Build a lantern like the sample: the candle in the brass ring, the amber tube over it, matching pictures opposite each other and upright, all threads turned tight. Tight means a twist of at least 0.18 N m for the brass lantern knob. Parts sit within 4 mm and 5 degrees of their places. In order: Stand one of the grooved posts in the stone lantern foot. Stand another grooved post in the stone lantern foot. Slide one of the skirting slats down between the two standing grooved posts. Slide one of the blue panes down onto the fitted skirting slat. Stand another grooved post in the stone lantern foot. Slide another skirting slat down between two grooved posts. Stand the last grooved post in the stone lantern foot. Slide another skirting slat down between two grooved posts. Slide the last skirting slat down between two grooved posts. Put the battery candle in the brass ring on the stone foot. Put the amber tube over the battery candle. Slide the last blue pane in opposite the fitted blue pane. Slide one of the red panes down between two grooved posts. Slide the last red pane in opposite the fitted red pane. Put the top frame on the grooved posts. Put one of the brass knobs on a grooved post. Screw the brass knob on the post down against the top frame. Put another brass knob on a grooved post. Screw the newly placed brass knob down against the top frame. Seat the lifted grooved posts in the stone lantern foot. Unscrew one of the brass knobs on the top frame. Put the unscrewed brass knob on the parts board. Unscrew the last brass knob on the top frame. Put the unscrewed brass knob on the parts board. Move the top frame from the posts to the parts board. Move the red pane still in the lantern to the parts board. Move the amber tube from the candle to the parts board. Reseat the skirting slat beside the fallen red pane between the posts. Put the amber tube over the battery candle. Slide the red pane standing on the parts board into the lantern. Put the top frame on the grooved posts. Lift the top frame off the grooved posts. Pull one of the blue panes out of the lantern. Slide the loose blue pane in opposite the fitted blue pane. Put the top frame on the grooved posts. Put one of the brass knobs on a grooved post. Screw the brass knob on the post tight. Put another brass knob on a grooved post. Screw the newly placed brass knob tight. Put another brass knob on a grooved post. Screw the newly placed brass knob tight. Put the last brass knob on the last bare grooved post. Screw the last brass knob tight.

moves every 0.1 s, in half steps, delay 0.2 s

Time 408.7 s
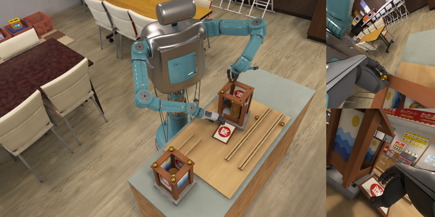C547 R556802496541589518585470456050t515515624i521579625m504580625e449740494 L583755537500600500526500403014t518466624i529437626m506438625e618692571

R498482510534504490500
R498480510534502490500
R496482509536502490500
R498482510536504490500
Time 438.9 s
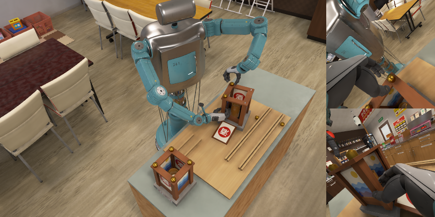C547 R568794511546534582587501451019t516529624i521562625m505563626e469737497 L582757536500600498568499427036t515479624i524428625m507428625e623694579

L505500509502538501500e488492482
L506500507500536500500
L503500508500536500500
L503500508500532500500
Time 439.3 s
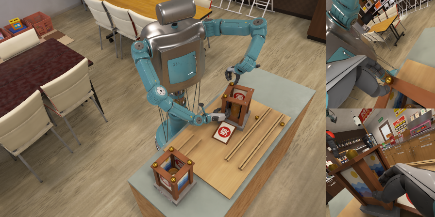C547 R568794511546534582587501451019t516529624i521562625m505563626e469737497 L583757537500600500545500411036t515479624i524428625m507428625e621694575

L502502505501520498500
hold
L500500500
hold
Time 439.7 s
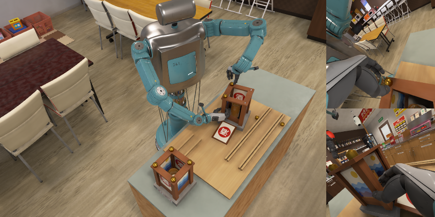C547 R568794511546534582587501451019t516529624i521562625m505563626e469737497 L583757539500600500527500404036t515479624i524428625m507428625e620694573

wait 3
L502514501t500499500i500501500
L503526499t501494499i500504499m500503499
L503530499t500498500i500501500m500501500
L500524500t501493499i500504499m500503499
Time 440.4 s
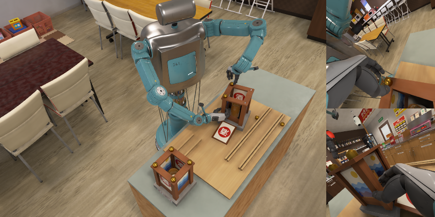C547 R568794511546534582587501451019t516529624i521562625m505563626e469737497 L584758538501600500528500404036t515479624i524428625m507428625e620694573

L499514502t500502501i500498501m500499501
hold
hold
Li500499500
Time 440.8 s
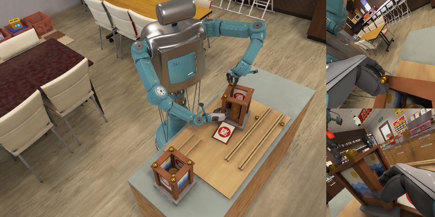C547 R568794511546534582587501451019t516529624i521561625m505563626e469737497 L584763538501600500528500404028t516474624i524431625m507430624e620697572

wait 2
Lt500494500i500506500m500505500
hold
Lt500494500i500506500m500506500
Lt500497499i500503499m500502499
Lt501488497i499507498m499506498
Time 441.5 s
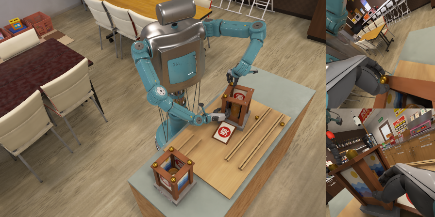C547 R568794511546534582587501451019t516529624i521561625m505563626e469737497 L584763538501600500528500404026t515473625i524433626m507432626e620697572

Lt502480494i498510497m499509497
Lt502476491i498512496m499511495
L500500500t502476490i498513496m500511495
L500500500501496503500t502475490i498514496m500512495
L500500500499486502500t502475490m500513495e502492505
L502500501500478500500t502474490i498514495
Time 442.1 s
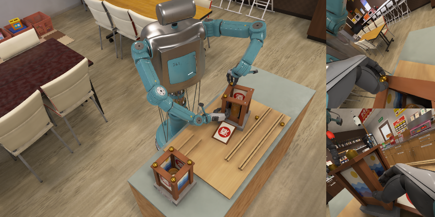C547 R568794511546534582587501451019t516529624i521561625m505563626e469737497 L584763538501600500528500404017t516468624i524437625m506436624e620697572

L502500501500476500500
L500500500500476500500t504473489m499514494
L500500500500476500500t505472489
L498500499500482500500m499515494
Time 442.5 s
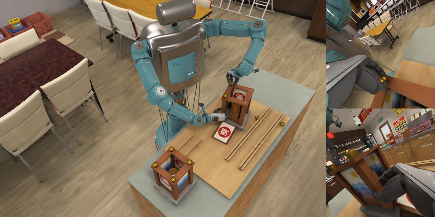C547 R568794511546534582587501451019t516529624i521562625m505563626e469737497 L584763539500600500540500409016t514468624i524438625m507436625e621696574

hold
L500500500
Lt508472488
hold
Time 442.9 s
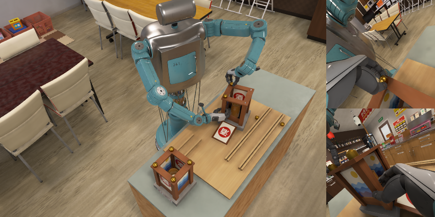C547 R568794511546534582587501451019t516529624i521562625m505563626e469737497 L584763539500600500551500414016t512468624i524438625m507435625e622697576

Rt504521493m499494497 L500500500500494500500
L500500500500484500500
L500500500498478499500t509472489m498516493
L500500500498476499500
L500500500500480500500
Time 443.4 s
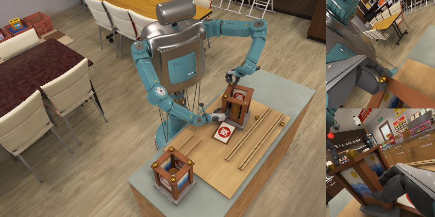C547 R568794511546534582587501451019t516529624i521562625m504563626e469737497 L584763539500600501555501417016t511467623i524439625m507435625e623697577

Lt511473489
hold
hold
L500498500500488500500
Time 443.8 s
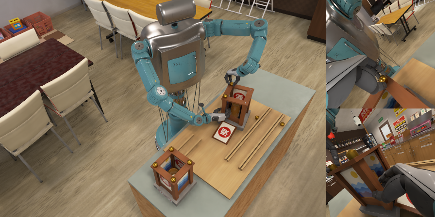C547 R568794511546534582587501451019t516529624i521562625m504563625e469737497 L584763539500600500565500424015t511467623i525438625m505436625e624698579

L500498500500478500500t512473489i497513496
L500500500498476499500
L500500500498478499500e507496516
L498498499500484500500
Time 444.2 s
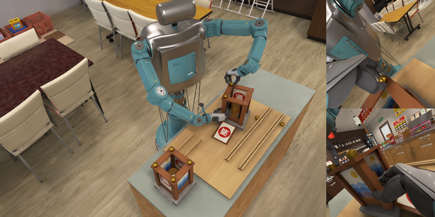C547 R568794511546534582587501451019t516529624i521562625m504563625e469737497 L584763539500600501571501429015t511466623i525439625m505435625e625698581

hold
Lt513473488i496513495
L500500500
L500500500498498499500
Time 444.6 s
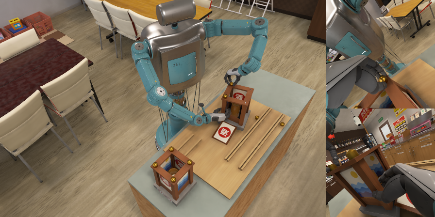C547 R568794511546534582587501451019t516529624i521562625m504564625e469737497 L584763539500600501577501437014t511466623i525439625m505435625e625698583

L501500498498488499500
L501500498500480500500t514473488m501517492
L500500500500476500500
L500500500498476499500
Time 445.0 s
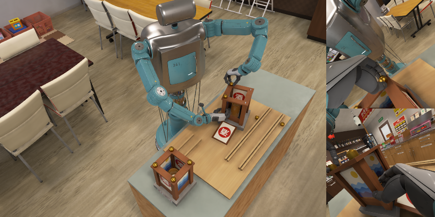C547 R568794511546534582587501451019t516530624i521562625m504564626e469737497 L584763539500600500579500439015t512467623i524439625m505435625e626698583

L500500500498484499500
Lt507474489i496516494m499515493
hold
Lt501474489i497518493
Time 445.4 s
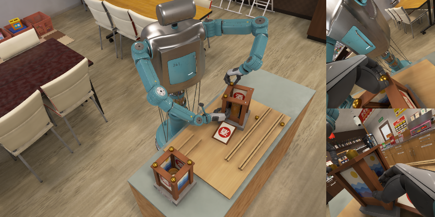C547 R568794511546534582587501451019t516530624i521562625m504564625e469737497 L584763539500600500587500451015t520467624i525436625m506437625e627698587

hold
Lt499478491i497515494m501509495
Lt499490497i498506498m501504498
L500498500500506500500t500501500i499499500m500499500
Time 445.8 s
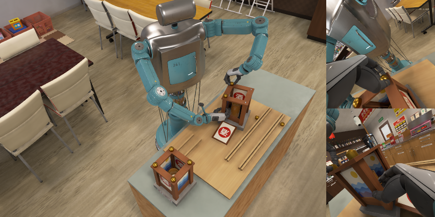C547 R568794511546534582587501451019t516529624i522562625m504564625e469737497 L584763539500600500587500451014t523467624i525437625m504439624e627698587

L500500500500538500500i500499500m500499500e486490469
L498500499501578498500t500502500i500499500m500498500
L498500499501602498500t500502500i500498500m500498500
L498500499500606500500e465496435
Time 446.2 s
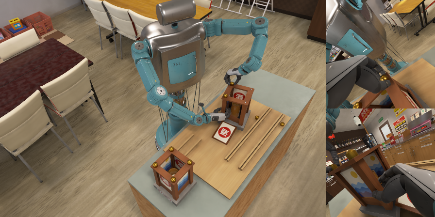C547 R568794511546534582587501451019t516529624i522562625m504564625e469737497 L584763539500600500576500436018t523469624i524434625m504437624e626698584

Rt502520493i499487495 L498500499500606500500t497506500i500496500m500495500
L497500501501606498500t492501501i500502500m502497501e467486453
L497500501500606500500t492499500i500501500m502499501
L497500501500602500500t495492499i499505499m502503500e478486474
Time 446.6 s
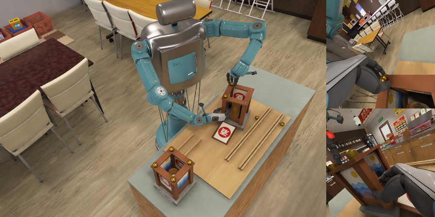C547 R568794511546534582587501451019t516529624i522562625m504564625e469737497 L583763539500600500509500400025t522472624i524431625m504434624e619697571

L497500501500568500500t498498500i500503500m501503500
L500498500500522500500t500497499m500501499
L500500500500466500500t500491497i500504499m500504498
L500500500500418500500t501484495i499507498m499507497
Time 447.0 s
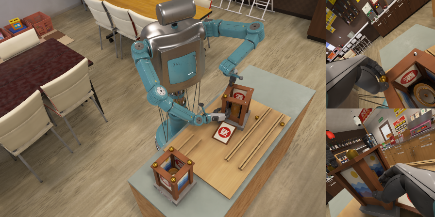C547 R568794511546534582587501451019t516529624i521562625m504564625e469737497 L583763539500600500451500413021t516470624i524435625m507434625e614694565

L500500500500394500500e523512528
L502500501500388500500m499508497
L502500501500388500500t503486496i499506498e533504552
L500500500500388500500m500509497
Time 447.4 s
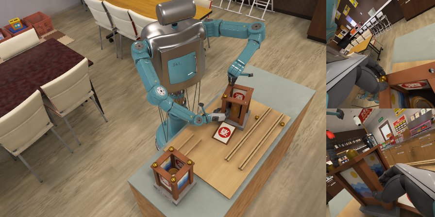C547 R568794511546534582587501451019t516529624i521562625m504564625e469737497 L583763539500600500508500400018t514467623i524436625m506434625e617696568

L500500500500390500500e538506573
L502500501500390500500
L502498501500390500500e535502597
L501498503500388500500
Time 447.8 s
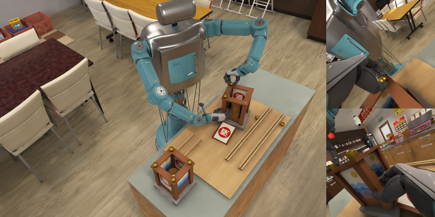C547 R568794511546534582587501451018t516530624i521562625m504564625e469737497 L583763539501600500578500438017t515467624i524436625m506435625e625698581

L499500502500388500500e522504603
L499500502499390502500
L500500500497398501500
L500500500500406500500e499502575
